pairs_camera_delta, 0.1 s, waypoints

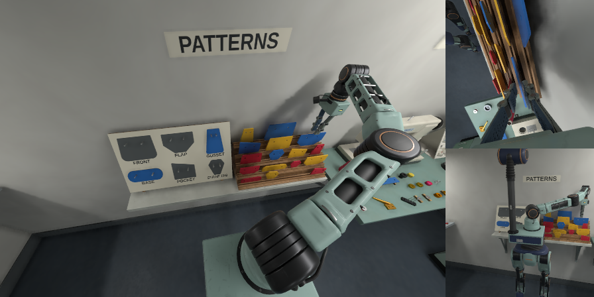R 491 -101 777, -1 64 77, -16 -76 63, 18. Base. Head -10 48. Camera 773, 0 -67 -74

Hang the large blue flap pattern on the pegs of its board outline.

position x=+0 y=+5 z=+7 rotation rx=+0.5 ry=+0.0 rz=+0.0 | base forward=+0 left=+0 turn_left=+0.0 | head pan=+0.3 tilt=+0.1
